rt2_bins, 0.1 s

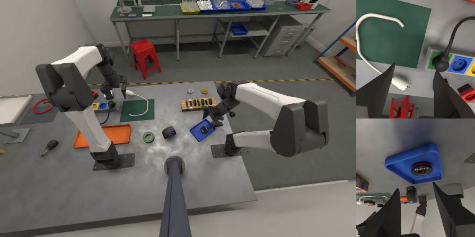R 202 -198 59, -16 65 -74, -95 -31 -6, 63. L 398 293 101, 1 2 -100, 0 100 2, 75. Camera -93 -7 630, 51 -5 -86, -10 -99 0

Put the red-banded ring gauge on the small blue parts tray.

0 124 128 136 120 126 129 13 128 128 128 128 128 128 0
